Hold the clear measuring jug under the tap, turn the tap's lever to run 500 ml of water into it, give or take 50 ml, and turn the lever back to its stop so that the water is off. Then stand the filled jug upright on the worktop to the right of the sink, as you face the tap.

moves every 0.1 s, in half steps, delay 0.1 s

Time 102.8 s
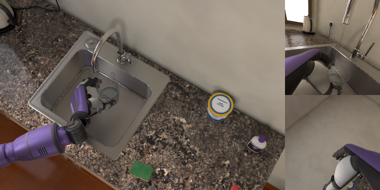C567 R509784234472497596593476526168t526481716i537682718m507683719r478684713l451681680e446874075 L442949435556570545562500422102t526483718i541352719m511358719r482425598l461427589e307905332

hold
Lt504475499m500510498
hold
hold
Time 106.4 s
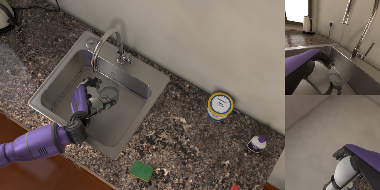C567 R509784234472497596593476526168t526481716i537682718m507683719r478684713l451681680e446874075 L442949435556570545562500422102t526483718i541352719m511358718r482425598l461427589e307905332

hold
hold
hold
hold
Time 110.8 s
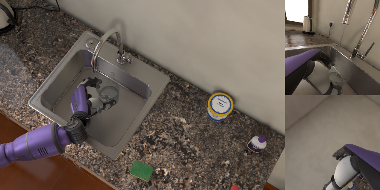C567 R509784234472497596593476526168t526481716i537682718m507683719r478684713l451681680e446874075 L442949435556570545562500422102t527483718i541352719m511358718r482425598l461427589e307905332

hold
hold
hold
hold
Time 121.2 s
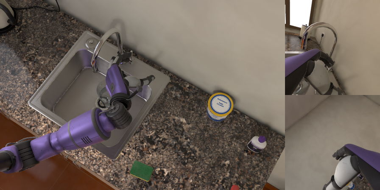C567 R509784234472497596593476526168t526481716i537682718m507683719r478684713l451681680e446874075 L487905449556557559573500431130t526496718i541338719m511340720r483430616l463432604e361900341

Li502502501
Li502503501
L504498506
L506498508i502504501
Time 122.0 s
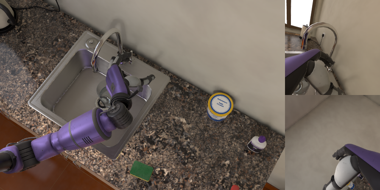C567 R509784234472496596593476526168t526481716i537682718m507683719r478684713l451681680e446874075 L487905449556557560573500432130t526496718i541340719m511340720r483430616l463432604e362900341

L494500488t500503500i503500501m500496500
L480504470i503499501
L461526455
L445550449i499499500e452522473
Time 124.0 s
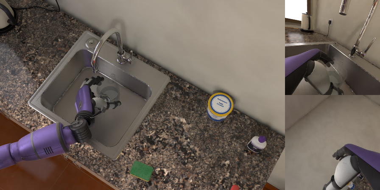C567 R509784234472497596593476526168t526481716i537682718m507683719r478684713l451681680e446874075 L447955438556569545562500422130t526496718i541339720m511340720r483430616l463432604e312906332

Li500502500
Lt500495500i500506500m500505500
Lt500490500i500509500m500512500
Lt500490500i500509500m500512500
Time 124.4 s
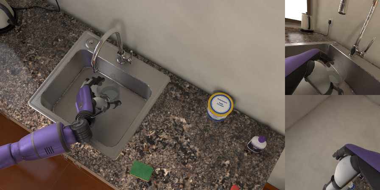C567 R509784234472497596593476526168t526481716i537682718m507683719r478684713l451681680e446874075 L447955438556569545562500422118t526491718i541345720m511346720r483430616l463432604e312906332

Lt500491500i500509500m500512500
Lt500491499i500509499m500500499
Lt500504499i500509499
Lt500498500i500499500m500504499r499500499l500500499
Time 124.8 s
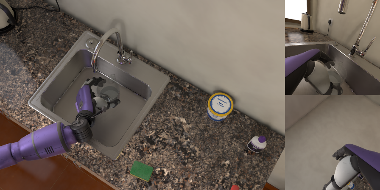C567 R509784234472497596593476526168t526481716i537682718m507683719r478684713l451681680e446874075 L447955438556569545563500422108t526486717i542354719m511351719r483430616l463432604e313906332

Lt501487500i499503500m500509499r499500495l500499496
Lt501476499i499506500m500511499r500500495l501499495
Lt501476499i499509500m500511499r500500495l502499496
Lt501474498i500511499m500515498r500499495l501499496
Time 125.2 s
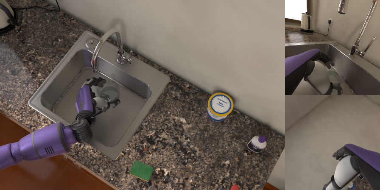C567 R509784234472497596593476526168t526481716i537682718m507683719r478684713l451681680e446874075 L447955438556569545562500422105t526485718i541354720m511353719r483430610l463431599e313906332

Lr500499495l501499496
Lr500499495l500499496
Lr500499495l500499496
hold
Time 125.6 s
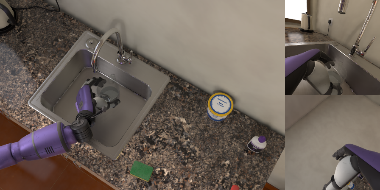C567 R509784234472497596593476526168t526481716i537682718m507683719r478684713l451681680e446874075 L447955438556570545562500422104t526485718i542354719m511353719r483429604l462429594e313906332

L498494498r499499495l500499496
L502480494
L508460486r499498497l500499497
L512442482e534502507
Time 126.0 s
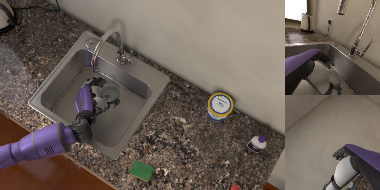C567 R509784234472497596593476526168t526481716i537682718m507683719r478684713l451681680e446874075 L447952437556570545562500422104t525484717i542354719m511353719r482428599l462428590e313906331

L514428476t503475499r500497499l500499499e538502509
L518418468e544504505
L521414458e550504501
L521412450e552506495
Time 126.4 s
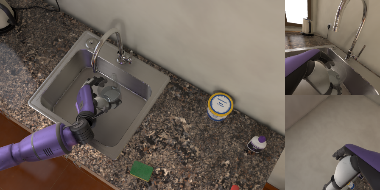C567 R509784234472496596593476526168t526481716i537682718m507683719r478684713l451681680e446874075 L451936430556570545563500422104t525485718i542355719m511353719r483425598l461427589e316907331

L519414444e554506493
L519416440e554506491
L519418440e558506491
L523420438e566504491
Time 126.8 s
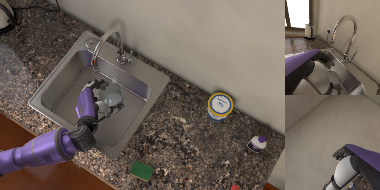C567 R509784234472496596593476526168t526481716i537682718m507683719r478684713l451681680e446874075 L455919417556570545563500422104t525485718i542355719m511353719r483425598l461427589e323908328

L531424440t504474498i499510500r499499499e576504493
L547432441e590500493
L563444443e602498490
L577460451e610494488
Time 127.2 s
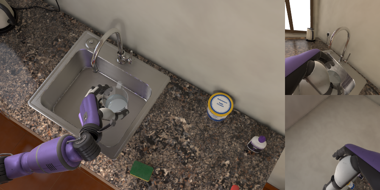C567 R509784234472496596593476526168t526481716i537682718m507683719r478684713l451681680e446874075 L465905404556570546563500422104t527485718i541354719m511353719r482425598l461427589e337909326

L587474459e612490488
L593484465e610486488
L594488467e604482486
L592490467e598478485
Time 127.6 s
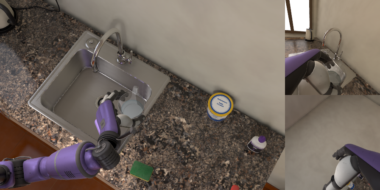C567 R509784234472497596593476526168t526481716i537682718m507683719r478684713l451681680e446874075 L485903397555570546564501423104t527485718i541354719m510353719r482425598l461427589e358907322

L590488467e596474485
L592490467e594472483
L592490467e594468483
L592492467e592464483
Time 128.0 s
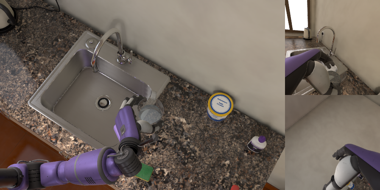C567 R509784234472497596593476526168t526481716i537682718m507683719r478684713l451681680e446874075 L506903390555570546564501423104t527485718i541354719m510353719r482425598l461427589e377901318

L588494469
L570512475
L548528481
L522534490
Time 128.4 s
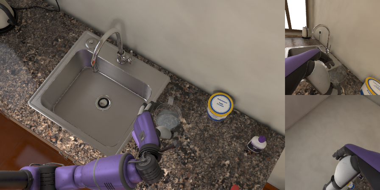C567 R509784234472497596593476526168t526481716i537682718m507683719r478684713l451681680e446874075 L523907385554570546564501423104t527485718i541354719m510354719r482425598l461427589e390896314

L506524494
L496514496
L494506496
L494504498
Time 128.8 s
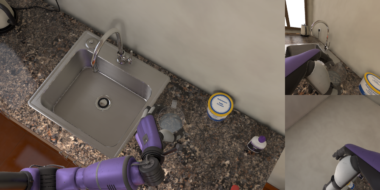C567 R509784234472497596593476526168t526481716i537682718m507683719r478684713l451681680e446874075 L524912385556569545563500422104t527485718i541354720m510354719r482425598l461427589e388897313

L496500500t501475499
hold
hold
L498498500t501481499i500508500m500511499
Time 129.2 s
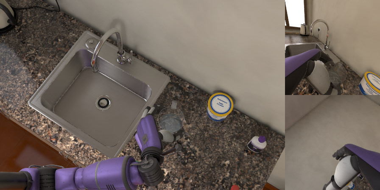C567 R509784234472497596593476526168t526481716i537682718m507683719r478684713l451681680e446874075 L524912385556569545563500422105t527485718i541354720m511354719r482425598l461427589e388897313

Lt500494500i500503500m500504500
Lt500501500i500499500m500499500l500500501
Lt500502500i500498500m500498500l500500501
Lt500503500i500497500m500497500l501500500
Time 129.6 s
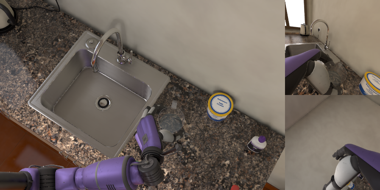C567 R509784234472497596593476526168t526481716i537682718m507683719r478684713l451681680e446874075 L524912385556569545563500422109t527487718i541353720m511352719r482425598l460427589e388897313

Lt500504500i500496500m500496500l501500500
Lt500509500i500489500m500490500r501504505l502503506
Lt500507500r500502506l501502505
Lt500503500r500503511l501501507
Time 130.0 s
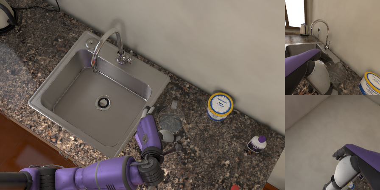C567 R509784234472496596593476526168t526481716i537682718m507683719r478684713l451681680e446874075 L524912385556569545563500422127t527495718i542342720m511342719r483428603l461429594e388897313

Ll501501504
L496496498t500504500i500495500m500495500r500500506l501501503
L488488492t500511500i500489500m500489500r500500504l502503506
L480478486r500500504e510494504
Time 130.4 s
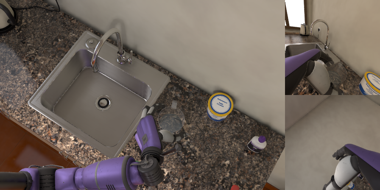C567 R509784234472497596593476526168t526481716i537682718m507683719r478684713l451681680e446874075 L523912384556569545562500422139t526501718i542335720m511336719r482429612l462431600e387897313

L470462478r500500503l501501504
L462450473r500501502l500500502
L460444469
L462438471
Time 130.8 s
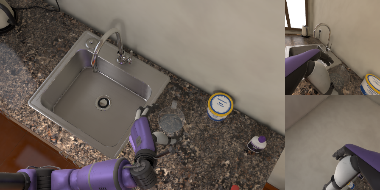C567 R509784234472496596593476527168t526481716i537682718m507683719r478684713l451681680e446874075 L516902378557569544562499421150t526506718i542330720m511331719r483430615l462432604e383900312

L468434474e522490498
L470434476e528486502
L470434478e530486498
L472438478e530484496
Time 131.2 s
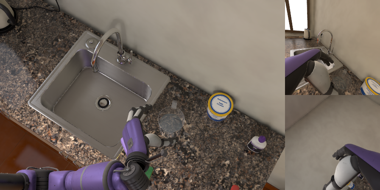C567 R509784234472496596593476527168t526481716i537682718m507683719r478684713l451681680e446874075 L509888373557569544562499421150t526506718i542330720m511331719r483430615l462432604e384899311

L478450482e530484498
L486464488
L492482494
hold
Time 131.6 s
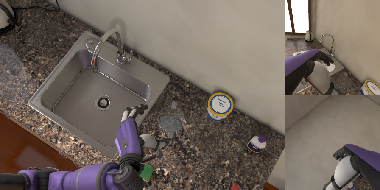C567 R509784234472496596593476526168t526481716i537682718m507683719r478684713l451681680e446874075 L506880370556570544562500422150t526506718i542330720m511331719r483430615l462432604e386898311

L498498500
hold
hold
hold
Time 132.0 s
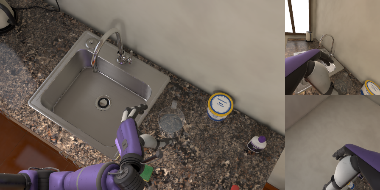C567 R509784234472496596593476526168t526481716i537682718m507683719r478684713l451681680e446874075 L506880370556569545562500422150t526506718i542330720m511331719r483430615l462432604e386898311

hold
hold
hold
hold
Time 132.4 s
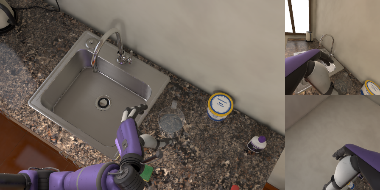C567 R509784234472496596593476526168t526481716i537682718m507683719r478684713l451681680e446874075 L506880370556569545562500422150t526506718i542330720m511331719r483430615l462432604e386898311

hold
hold
hold
hold
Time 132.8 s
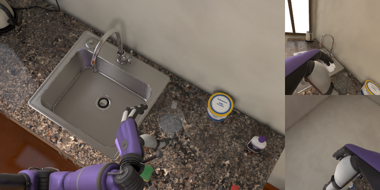C567 R509784234472496596593476526168t526481716i537682718m507683719r478684713l451681680e446874075 L506880370556569545562500422150t526506718i542330720m511331719r483430615l462432604e386898311

hold
hold
